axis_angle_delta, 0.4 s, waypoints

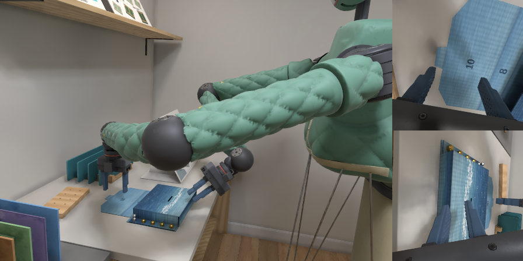R 547 133 70, 72 31 -62, 57 25 79, 24. L 847 128 51, -4 0 -100, -100 4 4, 70. Base. Camera 358 1085 517, 19 -96 -22, -98 -21 5

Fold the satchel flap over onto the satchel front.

right position: 0.0 0.0 0.0; rotation: 0.60 0.79 -0.16 0.1
left position: 1.7 -1.4 -0.4
base: 0.0 0.0 0.0
